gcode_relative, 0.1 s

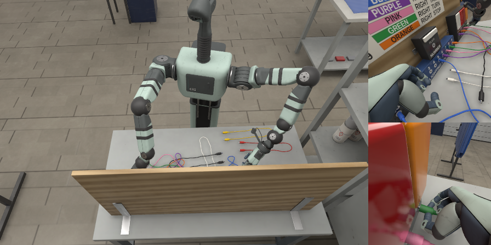R 656 -259 35, 59 22 -77, 9 -97 -21, 1, tips 11 31 90, 15 50 92, 6 38 52, -8 36 46. L 397 285 151, -10 -42 -90, -97 25 -1, 10, tips 14 -23 91, 14 -56 92, 5 -36 63, -8 -34 56. Base. Camera 995 155 1247, -57 -16 -81, -24 97 -3

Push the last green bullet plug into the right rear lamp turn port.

T1 G91 G1 X2.6 Y0.6 Z0.4 A0.2 B-0.5 C-0.1 S0.0
T1 M100 (thumb) 0.6 1.1 -1.0
T1 M100 (index) 0.0 -1.1 -1.0
T2 G91 G1 X0.0 Y0.0 Z0.0 A0.0 B0.0 C0.0 S10.4
